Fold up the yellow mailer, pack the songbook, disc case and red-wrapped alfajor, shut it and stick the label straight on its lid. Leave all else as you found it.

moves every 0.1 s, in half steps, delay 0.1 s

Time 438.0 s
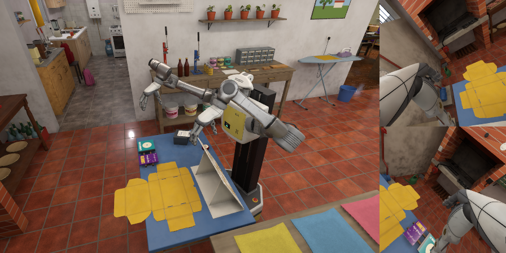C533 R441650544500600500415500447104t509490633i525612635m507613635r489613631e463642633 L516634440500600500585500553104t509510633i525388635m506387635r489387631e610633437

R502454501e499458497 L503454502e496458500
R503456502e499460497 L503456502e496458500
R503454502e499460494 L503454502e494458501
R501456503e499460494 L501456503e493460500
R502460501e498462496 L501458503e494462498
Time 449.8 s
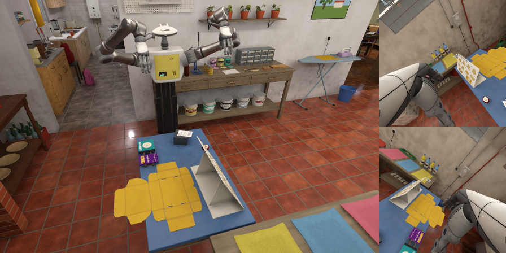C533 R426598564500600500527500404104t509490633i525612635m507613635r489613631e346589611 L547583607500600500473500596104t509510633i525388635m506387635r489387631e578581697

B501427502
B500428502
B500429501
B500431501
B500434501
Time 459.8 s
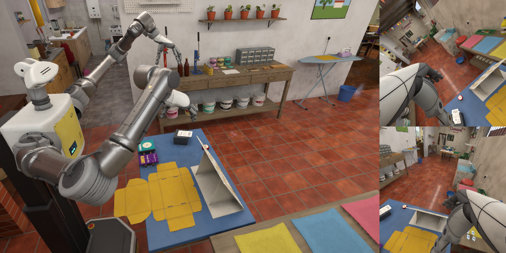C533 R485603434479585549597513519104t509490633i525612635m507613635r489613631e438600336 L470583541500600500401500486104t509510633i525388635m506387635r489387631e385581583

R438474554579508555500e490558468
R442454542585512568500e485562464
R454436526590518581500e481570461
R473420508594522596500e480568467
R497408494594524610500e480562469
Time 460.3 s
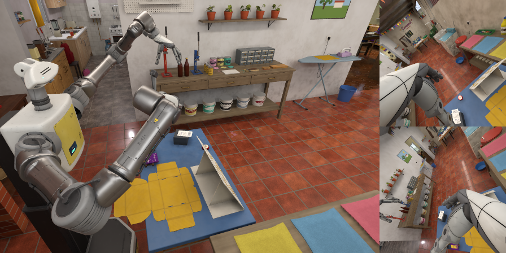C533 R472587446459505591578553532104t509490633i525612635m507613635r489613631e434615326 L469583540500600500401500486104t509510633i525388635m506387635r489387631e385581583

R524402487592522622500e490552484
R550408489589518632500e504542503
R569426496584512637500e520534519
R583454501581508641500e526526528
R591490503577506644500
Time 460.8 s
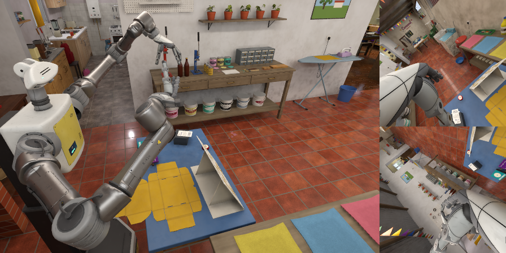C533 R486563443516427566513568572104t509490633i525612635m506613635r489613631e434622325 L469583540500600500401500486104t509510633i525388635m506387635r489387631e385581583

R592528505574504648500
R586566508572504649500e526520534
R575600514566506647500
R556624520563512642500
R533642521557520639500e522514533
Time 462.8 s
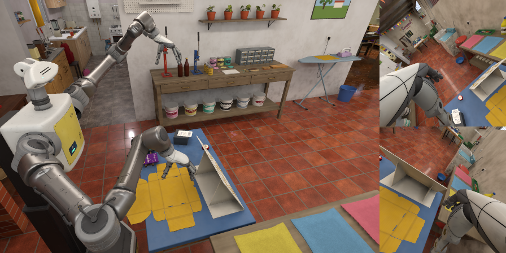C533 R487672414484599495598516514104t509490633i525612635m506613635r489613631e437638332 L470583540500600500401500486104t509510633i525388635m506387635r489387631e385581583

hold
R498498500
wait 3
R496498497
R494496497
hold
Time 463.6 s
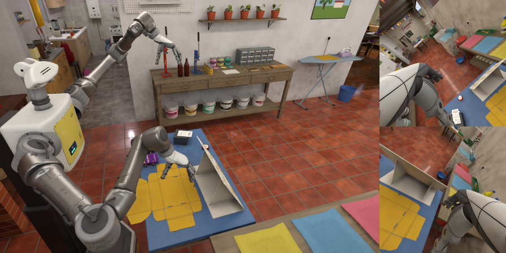C533 R486672414484598494598517513104t509490633i525612635m506613635r489613631e437638332 L470583540500600500401500486104t509510633i525388635m506387635r489387631e385581583

hold
hold
R506520503t500502501i500497501m500497500r500497500 L501544494500498502500t500497501i500503501m500503500r500503500
R513542506t501506501i500494501m500494500r500494500 L506588489500496502500t501494501i500506501m500506500r500506500
R519552509t501509500i500491500m500491500r500491500 L508610487499494504500t501491500i500509500m500509500r500509500
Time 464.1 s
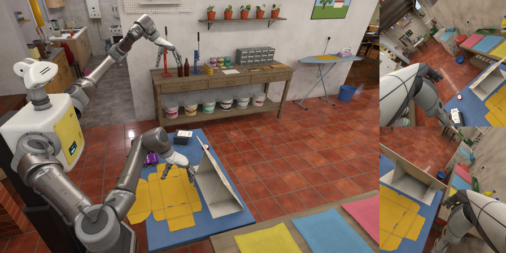C533 R487676415483598494598517514100t509493634i525609636m506610635r489610631e438640333 L470592539499600500401499485100t509507634i525391636m506390635r489390631e384584585

R519550509t502510500i500490499m500490500r500490500 L508608487499494504500t502490500i500510500m500510500r500510500
R515552508t502510500i500491499m500489500r500490500 L506606487499494504500t502491499i500509499m500511500r500510500
R515550506t502510500i500491500m500489500r500490500 L504606486500494502500t502491500i500509500m500511500r500510500e505536511
R515548506t502510500i500490500m500489500r500489500 L504606486500496502500t502490500i500510500m500511500r500511500e505534509
R515550506502500500500t502510500i500490500m500490500r500489500 L506606487499496504500t502489500i500510500m500510500r500511500
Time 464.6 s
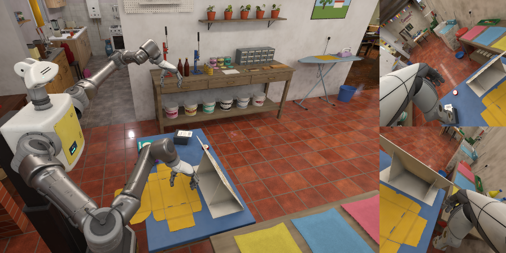C533 R493690417483598494598517514067t512509634i525593635m506592635r489593631e438648336 L472621536496600500402496479068t512491634i525407636m506408635r489407631e384594588

R517552506t502511500i500489500m500490500r500489500 L506606487499494504500t502489500i500511500m500510500r500511500
R517550508t502510500i500489500m500489500r500489500 L508606487499494504500t502490500i500511500m500511500r500511500
R517550508t501509500i500489500m500489500r500489500 L506606485500494502500t501491501i500511500m500511500r500511500
R515550508t501509500i500489500m500489500r500489500 L506606487500494502500t501491501i500511500m500511500r500511500
R515550506t501509500i500490500m500493500r500495500 L506606487499494504500t501491500i500506500m500507500r500505500
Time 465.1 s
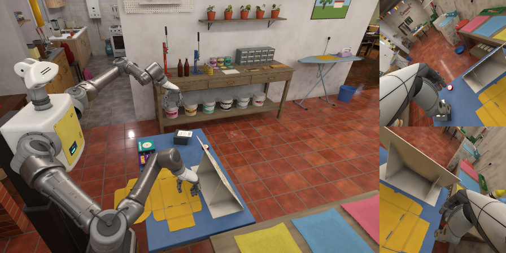C533 R498704419483598494597518514035t514524634i525575635m506575635r489575631e438656340 L475650533492600499404492474035t514476635i525425636m506425635r489425631e389606589

R515548506t501508500i500495500m500495500r500495500 L506606487499494504500t501496500i500506500m500505500r500505500e525548495
R517550506t500502500i500497500m500496500r500496500 L506606485498496502500t501495500i500504500m500504500r500504500
R517550508t500503500 L506606487500496502500t500496499i500503499m500501499
R517550508t500503499i500497499 L506606487500494502500t501484495i499509497m500505498
R515550508t501512497i499492498m500497499 L506606487499494504500t500499500i500501500m500501500
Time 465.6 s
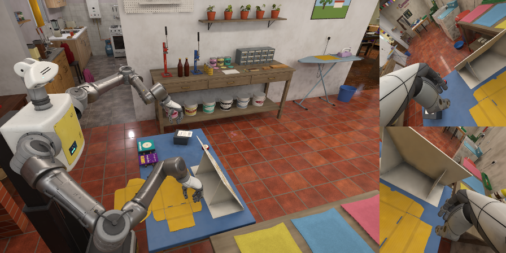C533 R503717422483598494597518514021t516532634i525568635m506569635r489569631e438663345 L477678530489599498405489470017t516465633i524433634m506431634r489431631e395620587

R516550504t500501500i500501500m501500500 L506608487499494504500t500494499i500503500m500502500
R513550506t500503500i500499500m500498500 L506608487500494502500t500488496i499506498m500503499e525564479
R513548506t499495502i501504501m500501500 L506606487500494502500t499504501i500497501m500499501e523564477
R511548506 L506604487500494502500m500498501e522566475
R510546503 L506606487500494502500e520568472
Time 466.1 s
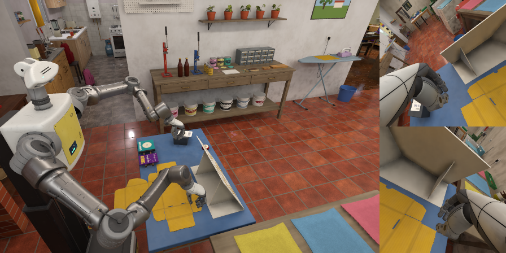C533 R507731423483598494597518514018t516534634i525568635m507568635r489569631e437669351 L479707526485599497408485465015t516463633i524433635m506432635r489431631e401637582

R508544503 L506606487500494502500e518566470
R506542503 L508604489500494502500e517566468
R504542503 L505602491500496502500e515562468
R502542500 L503596492500496500500
R498540500 L501590494
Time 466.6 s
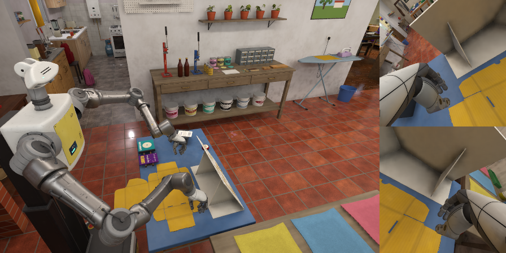C533 R509743424483598494597518514019t516533634i525568635m507568635r489569631e436674355 L481735523482598496410482461020t516467634i524431636m506432635r489431631e404654575

R496540499e498514518 L501584496
R496538497 L498576500
R498522500 L498546500
R498508500 L498514500
hold
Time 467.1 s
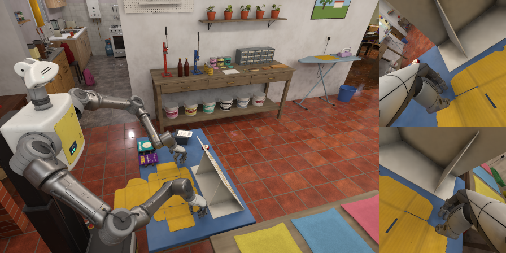C533 R509751424483598494597518514019t516533634i525568635m507568635r489569631e435677357 L481751523483598496410483460020t516467634i524431636m506432635r489431631e404664570

L498496500500500500500
hold
L500498500
R498500500 L500500500
R500512500 L502512500
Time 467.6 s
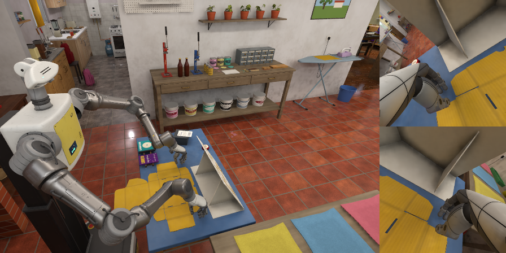C533 R509751424483598495598518514019t516533634i525568635m507568635r489569631e435677357 L481751523483598496410483460020t516467634i524431636m506432635r489431631e404664570

R502524500 L502524498
R502524498 L500524498
R500518500 L500518498
R498512500 L498512500
R496508499 L498508500
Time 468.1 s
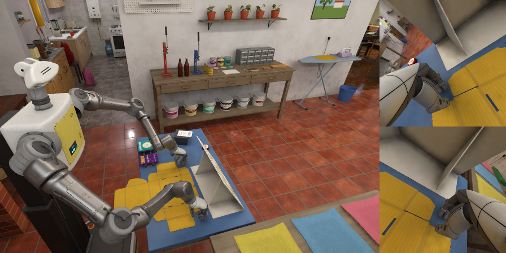C533 R510757424483598495597518514019t516533634i525568635m507568635r489569631e434680360 L482757523483598496410483460020t516467634i524431636m506432635r489431631e404667568

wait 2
Li501499500
Ri499501501
hold
R496500501 L497500495
R495500505i500502501 L499498492e511496493
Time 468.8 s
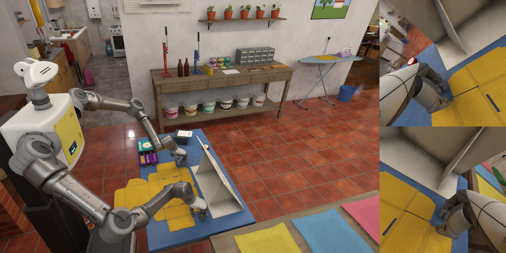C533 R510757425483598495598517514019t516533634i524567635m507568635r489569631e434680360 L482757523483598496410483460019t516467634i525432635m506432635r489431631e404667568

R494500511 L502498486i500498500
R494502515 L502500482
R494502515i501503500 L502500484
R492500513502500502500 L502498488498500500500i500499501
R493498505514504504500i502504500 L499496494487498494500
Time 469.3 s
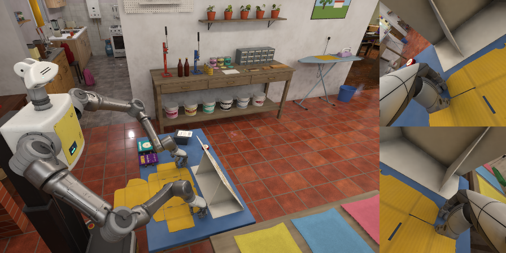C533 R509757427483598495598517513019t516533634i524567635m507568635r489569631e434681362 L483757520483598496410483460020t516467634i525432635m506432635r489431631e406667566

R496492501530506504500 L496490497473496488500
R496486499538506505500e485500464 L494484499466494485500
R496478501540504504500 L494480497464494483500i502500500
R493476505540504504500 L497476492462496483500i502501500
R493474509538504505500i502498500 L499474490464496483500
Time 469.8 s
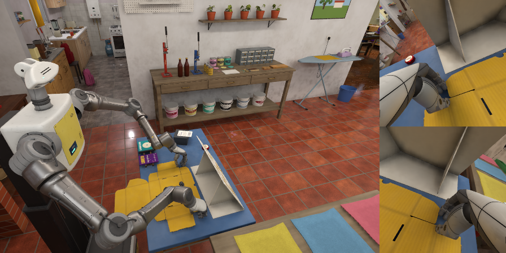C533 R509754427480596521598518513021t516533634i524572636m507568635r489569631e429681352 L483754520494596472410483459021t516467634i524429636m506432635r489431631e394669575

R494482511524504503500 L499482490477498489500i502503499
Ri502496500 Li502504499
R495498509504498501500i502495499 Li502505499
Ri501494499
Rt500502499 Li502506499
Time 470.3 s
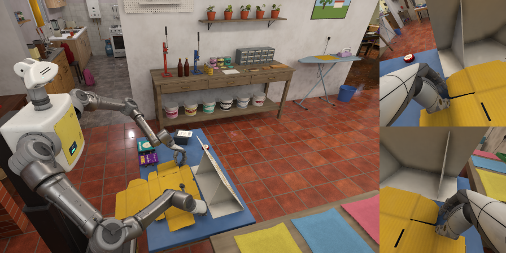C533 R509751428479591534598518512024t515531635i525572636m507568635r489569631e428681350 L483751519500592460410483460023t515469634i525428636m506432635r489431631e390670577

Rt501503499i501493499 Lt500497500
Rt501504499i501493499 Li501506498
Rt501505499i500493498 Lt501496500i500507498
Rt501506499i500492498
Lt501495499i500507498
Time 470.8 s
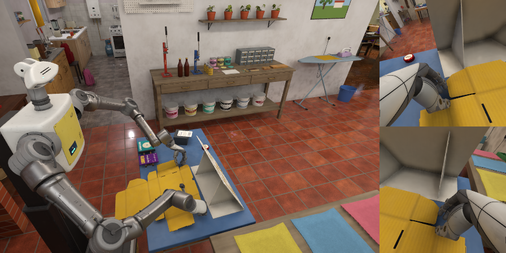C533 R508751428478591534598518512024t515530635i525571636m507568635r489569631e428681350 L483751519500592460410483459023t515470635i526430636m506432635r489431631e390670577

Rt501507499i500492498 Lt501494499
R495502507498498498500 L499500492502502500500t501494498i500507498
R495510505486496496500t501507498 L499508492513504506500t501493498e528492486
R497518504472492496500i500492497 L499518496525508510500i500508498e544488476
R500520500466490495500t501505499i500494498 L500518500533510513500
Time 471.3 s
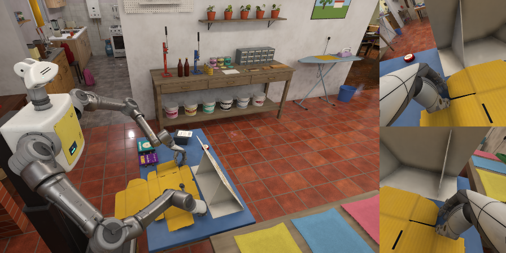C533 R508753427479594527598518512018t516534634i525567635m507568635r489569631e429681353 L483753520497594466410482459019t516467634i525432635m506432635r489431631e394669575

R503516496464490495500t500502500 L499516506534508515500
R502506486462492495500t500498501i500501500 L496506516534508515500t500499500i500501499
R505498480465494493500t499496501i500503501 L493498519533508513500t499503501i500498501
R502496486478496495500i500505502 L494496513521504507500t499504501i500495502
Ri500505501 L495498503508502503500i500495502
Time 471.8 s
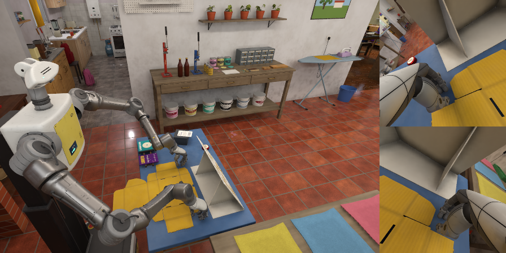C533 R510756423483598496598518513016t516534634i525564634m507568635r489569631e434679359 L482756524484599495410483460015t516465634i525436634m506432635r489431631e403666569

L498498500
Rt500499500i500502500
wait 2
L498496500
L496496499
hold
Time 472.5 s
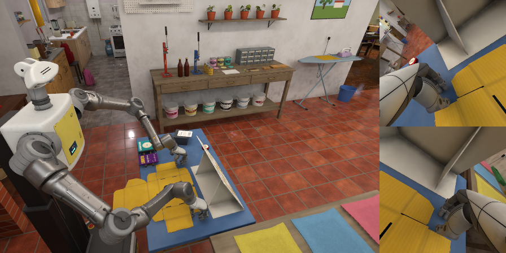C533 R510756423483598494598518513020t516533634i525569635m507568635r489569631e434679359 L482756524483598496410483461019t516467634i525432636m506432635r489431631e403666569

hold
R498492498 L498498498
R498466498
R498438502500498500500e516470486 L499498496
R492438517500490500500 L497498495
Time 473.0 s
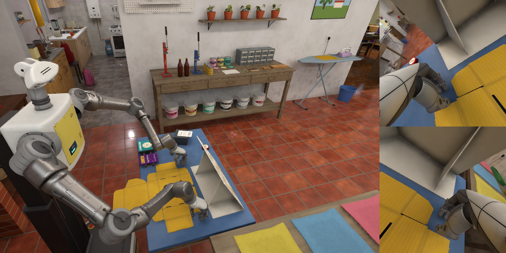C533 R510751423483598494598517513020t516533634i525569635m507568635r489569631e435676357 L482756524483598496410483461019t516467634i525432636m506432635r489431631e403666569

R487454537500482500500
R480476554500474502500 L496500497
R479490566500466502500
R476498571500464500500 L498500498
R476500571502464500500 L497498495
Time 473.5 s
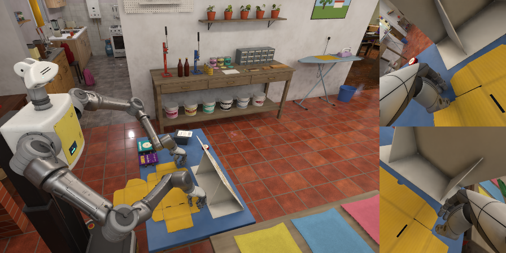C533 R506744436484598490592518534020t516533634i525569635m507568635r489569631e439674361 L481756523483598496410483461019t516467634i525432636m506432635r489431631e403666569

R476498571502464500500e519490539 L497498495
R476500569502464500500 L497498495
R480512558500470500500 L497500495500502500500
R484528544500478500500
R488542525502488500500
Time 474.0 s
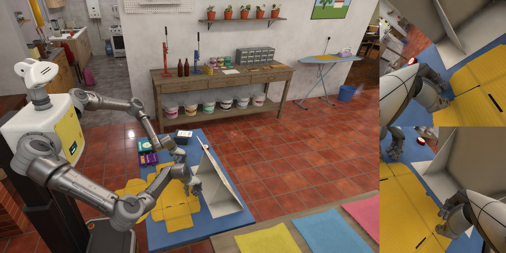C533 R501746453488598486578518560020t516533634i525569635m507568635r489569631e442673371 L481756523483598496409483461019t516467634i525432636m506432635r489431631e403667569

R495550507 L499498496
R496544497 L497498494
R499528496500500498500
R498512498
hold
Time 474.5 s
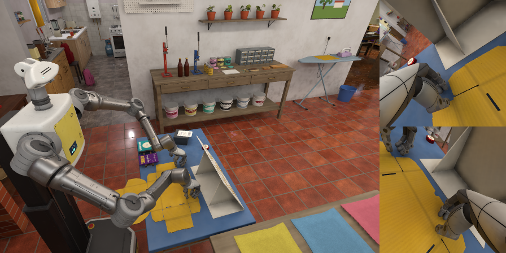C533 R500756455488598486575518563019t516533634i525568635m507568635r489569631e440678374 L481756522483598496409483461019t516467634i525432636m506432635r489431631e403667568

Ri500501501
hold
Ri500502501
L501498494
L503500490
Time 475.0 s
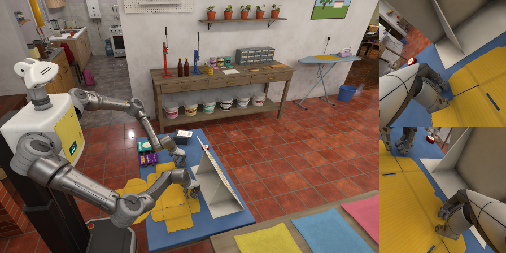C533 R500756455489598487575517563019t516533634i525567635m507568635r489569631e439678374 L481756522483598496409483461019t516467634i525432636m506432635r489431631e404667568

Ri500503501 L504500488
L504500486
L502498484e514498488
Ri501504501 L502498486498500500500i500499500
L499494492485498494500i500499500
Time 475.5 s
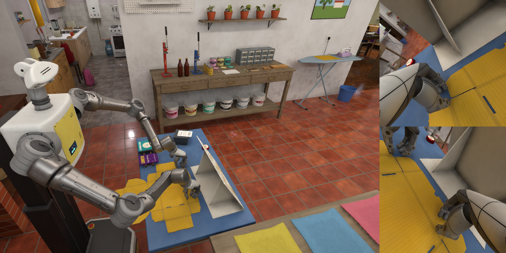C533 R500756455489598487575517563019t516533634i524567635m507568635r489569631e439678374 L482757519483598496410483461019t516467634i525432636m506432635r489431631e406667566

L496490499471496488500
Ri501506501 L494486503466494485500
L494482503466494485500
Ri501506501 L496478499466494485500
L499474494466494485500
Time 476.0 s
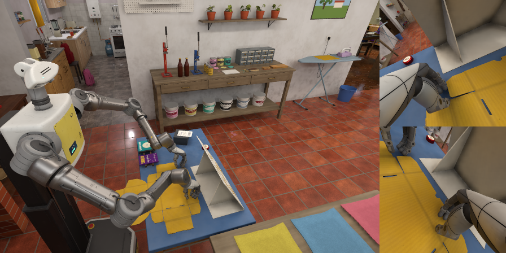C533 R500756455489598487575517563019t516533634i525568635m507568635r489569631e439678374 L482754518494595471409483462020t516467634i525431636m506432635r489431631e394669575

Ri501506502 L499470490471494488500
L502470484481496491500e487500508
L506470475493502495500
L506472469500506500500
L508478469506510503500
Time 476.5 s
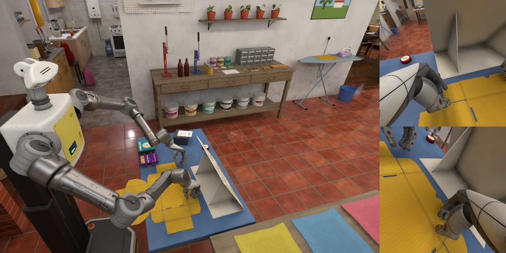C533 R500756455489598487575517563019t516533634i525568635m507568635r489569631e439678374 L483746513502589454409483463020t516467634i525431636m506432635r489431631e391669577

L508482475512514504500
L507486477514516504500
Ri500507501 L507488479513516506500
L507492479514516504500
L507496477514516504500
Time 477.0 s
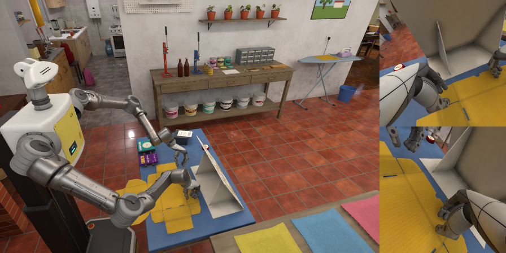C533 R500756455489598487575517563019t516533634i525568635m507568635r489569631e439678374 L485742508493593464405483473020t516467634i525431636m506432635r489431631e400663574

Ri501507502 L506496475514516504500
L508496475516516504500
L509500467520520503500e545482466
Ri501508502 L511504461522526501500e552482457
L514510460520528501500
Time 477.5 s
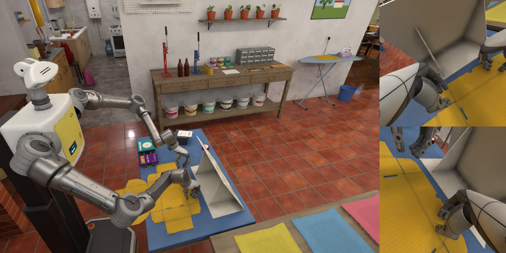C533 R500756455489598487575517563019t516533634i525568635m507568635r489569631e439678374 L487743501486597480402483487020t516467634i525431636m506432635r489431631e410659566

L511514463518526502500
L508518469514526500500
L508522473512524500500
L507524479510524499500
L504524482508522499500
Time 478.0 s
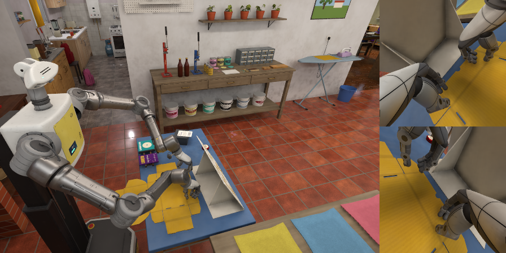C533 R500756455489598487575517564020t516533634i525568635m507568635r489569631e439678374 L490748493482598498402482508020t516467634i525431636m506432635r489431631e418659557

L502524486508514497500
L501522490506508497500
L499516494504504499500
L498508498504502499500
L498504498
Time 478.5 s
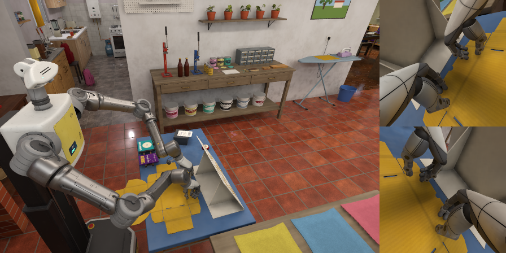C533 R500756455489598487575517564020t516533634i525568635m507568635r489569631e439678374 L491754491483598506403483517020t516467634i525431636m506432635r489431631e420662552

hold
Ri501508501
hold
L497494504500498500500
Ri501508502 L494478515500490500500
R498502498 L490464529500482500500
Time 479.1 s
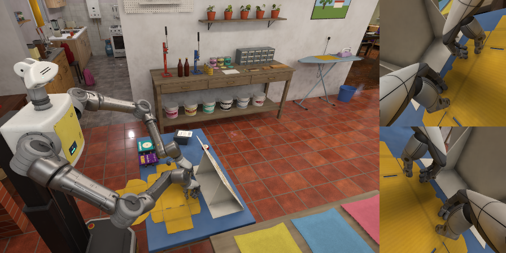C533 R500756455489598487575517564020t516533634i525569635m507568635r489569631e439678374 L491753491484598507403483516020t516467634i525431636m506432635r489431631e419661554

L486472544500476500500e488484531
R499502496 L482488554500470500500e484490530
L482498560500466500500e478502529
R499502496 L480502560500466502500
L480502560500468502500
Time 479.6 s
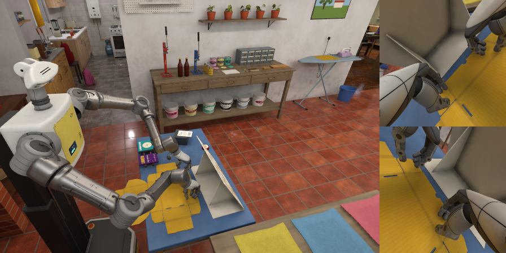C533 R500756455489599487575517564020t516533634i525569635m507568635r489569631e439678374 L487749504483599502402483491020t516467634i525431636m506432635r489431631e413660563

R499502494i500507502 L480502560500468500500
L480502560500466500500
R501504494i500506501 L480504556502470500500
R501504494498502500500i500505501 L487518539502480500500e489508507
L494534517e497514494
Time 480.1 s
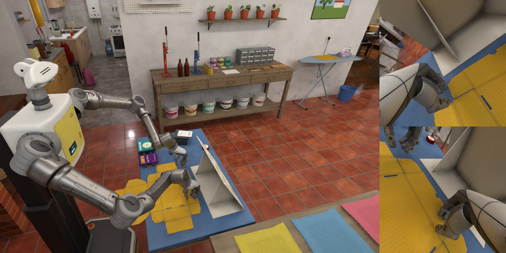C533 R500756454489599487575517564021t516533634i525570636m507568635r489569631e439678373 L482750520483598497409483463020t516467634i525431636m506432635r489431631e406662569

R499504492i500504501 L498532502
L499520496
L499508496
Ri500503500
Ri499502500
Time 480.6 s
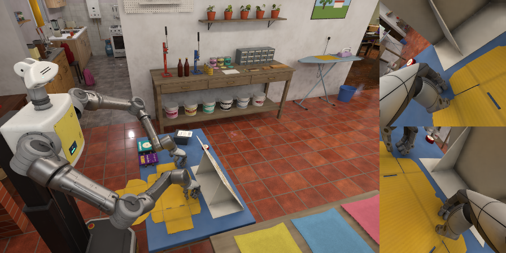C533 R500756454489599487576517563021t516533634i525571636m507568635r489569631e439678373 L481756521483598497409483462020t516467634i525431636m506432635r489431631e406664567

hold
Ri499501500
Ri500500501 L503500492
L506500487
L504500482
Ri500499500 L502500484
L502498486
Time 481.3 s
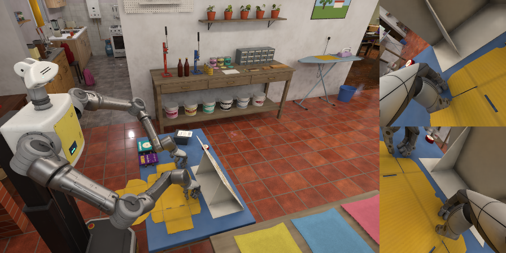C533 R501756454489599487576517563021t516533634i525570636m507568635r489569631e439678373 L483757518483598497409483462020t516467634i525431636m506432635r489431631e408665565

L502498486498500500500
L499494492485498494500
L496490499471496488500
L493484505466494485500
Ri501505500 L495482503466494485500e457506534
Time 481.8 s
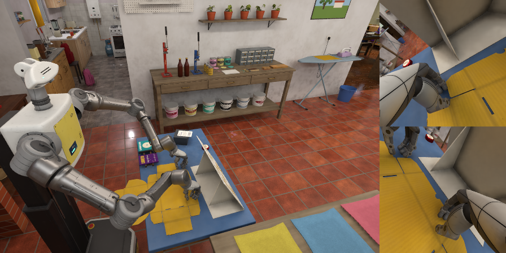C533 R501756453489598487576517563018t516533634i524566635m507568635r489569631e439678373 L483755516488598483409483462020t516467634i525431636m506432635r489431631e401667570

L496478499466494485500e457506530
Ri501505501 L499476496466494485500e458510524
L499472490471494488500
Ri500505502 L500470482481496491500
L506468475490500497500
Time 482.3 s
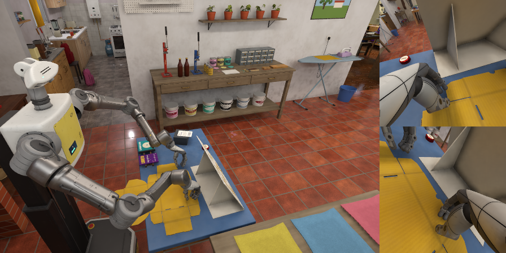C533 R500756453489598486576517563019t516533634i525567635m507568635r489569631e439677373 L483749514501590456409483462020t516467634i525431636m506432635r489431631e392668577

L508470469500506500500
L508476471508512503500
Ri501506501 L508486475512514504500
L507488477514516504500
L505488477514516504500
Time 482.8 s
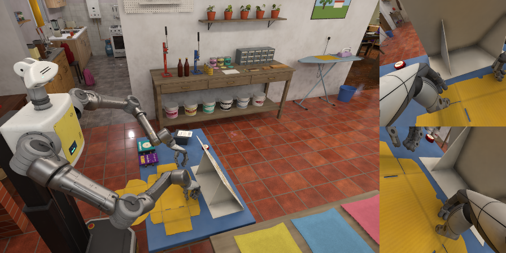C533 R500756453489598486576517563019t516533634i525567635m507568635r489569631e439677373 L485744508497591459406483469020t516467634i525431636m506432635r489431631e399664574

Ri501507502 L505492477514516504500
L505494477514516504500
L507496477516514504500
Ri501507502 L508498475516516504500e542480472
L510502469518522502500e547480464
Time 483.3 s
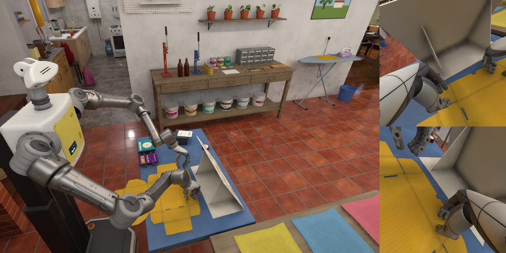C533 R500756453489598486576517563019t516533634i525568635m507568635r489569631e439677373 L487742502488595472403483481020t516467634i525431636m506432635r489431631e408659569

L511504461520526503500
Ri501508502 L512508459520528503500
L511514463518526501500
L508518469514526498500
L506522473512524500500
